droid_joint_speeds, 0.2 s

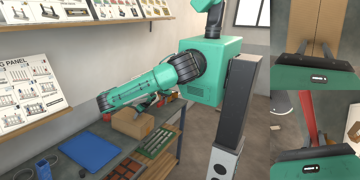R joints 52 58 -88 106 60 -67 140, 469 -313 894, 0 1 -100, 100 7 1, 22. L joints 58 23 -102 109 27 -83 100, 476 33 919, 44 2 -90, 4 -100 0, 53. Torso joints 835. Base. Camera -259 976 1619, 58 -72 -39, -78 -63 1

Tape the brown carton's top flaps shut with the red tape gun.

[0.03, 0.01, -0.03, 0.01, 0.01, 0.01, 0.01, 1.00, 0.00, 0.00, 0.00, 0.00, 0.00, 0.00, 0.00, 0.52, 0.002, 0.000, 0.000, 0.00]
